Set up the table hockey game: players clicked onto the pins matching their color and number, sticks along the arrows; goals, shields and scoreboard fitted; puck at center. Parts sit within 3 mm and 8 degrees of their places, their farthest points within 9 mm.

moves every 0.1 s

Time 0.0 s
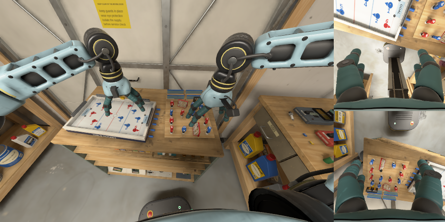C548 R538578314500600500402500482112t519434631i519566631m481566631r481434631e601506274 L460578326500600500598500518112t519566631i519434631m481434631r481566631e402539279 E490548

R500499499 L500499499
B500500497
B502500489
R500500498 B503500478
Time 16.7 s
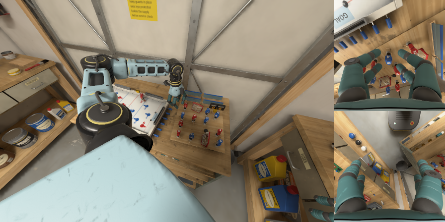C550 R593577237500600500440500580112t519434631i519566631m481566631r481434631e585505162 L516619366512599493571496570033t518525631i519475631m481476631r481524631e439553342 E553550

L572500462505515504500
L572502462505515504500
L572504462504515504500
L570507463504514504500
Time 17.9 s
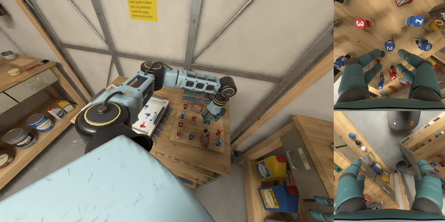C550 R593577236500600500440500580112t519434631i519566631m481566631r481434631e585505162 L562627343500600500590500544033t518524631i519475631m481476631r481524631e486561347 E553550

hold
hold
hold
L498499501
hold
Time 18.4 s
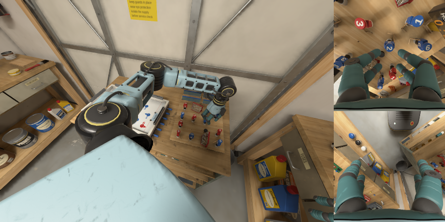C550 R593577236500600500440500580112t519434631i519566631m481566631r481434631e585505162 L562627343501600500590500544033t518524631i519475631m481476631r481524631e486561347 E553550

hold
hold
L499500499
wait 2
L499511499500502500500
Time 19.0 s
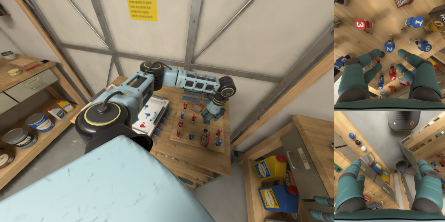C550 R593577236500600500440500580112t519434631i519566631m481566631r481434631e585505162 L562627344501600500590500544033t518524631i519475631m481476631r481524631e485561347 E553550

L499521500
L499525500500502501500
L499520500
L499512499
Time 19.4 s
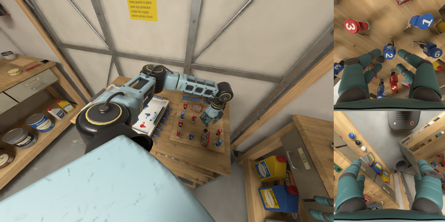C550 R593577236500600500440500580112t519434631i519566631m481566631r481434631e585505162 L562634344500600500591501542033t518524631i519475631m481476631r481524631e487564346 E553550

hold
hold
hold
hold
Lt500489500i500511500m500511500r500489500
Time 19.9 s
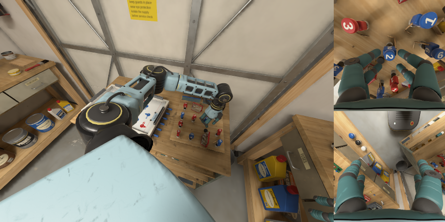C550 R593577236500600500440500580112t519434631i519566631m481566631r481434631e585505162 L562635344500600500591501542033t518524631i519475631m481476631r481524631e487564346 E553550

L499500500
L499501499t500492500i500508500m500508500r500492500
Lt500494497i500513495m500512495r500488495
L499502499t500482490i500531483m500527484r500473484
